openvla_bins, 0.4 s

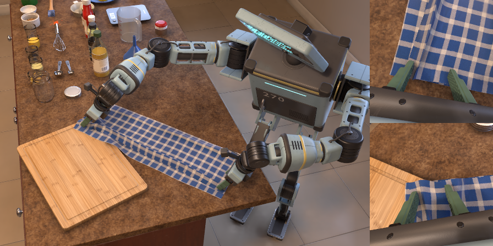R -387 -15 1812, -57 45 68, 34 -63 70, 50. L 143 204 1631, -45 49 75, 47 -59 66, 66. Camera 1273, 3 -73 -68

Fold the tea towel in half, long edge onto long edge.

125 132 122 128 128 128 137 124 133 122 128 127 129 176
